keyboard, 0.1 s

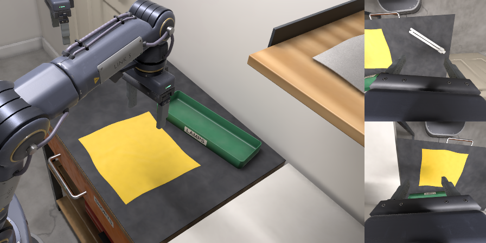R -24 554 611, 0 100 0, -74 0 67, 82. L -309 598 994, 0 100 0, -50 0 87, 99. Camera 832, 7 68 73, 99 -10 0

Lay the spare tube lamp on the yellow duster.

R> d9 f12 q5 x40 L> a1 f12 w1 e7 x40
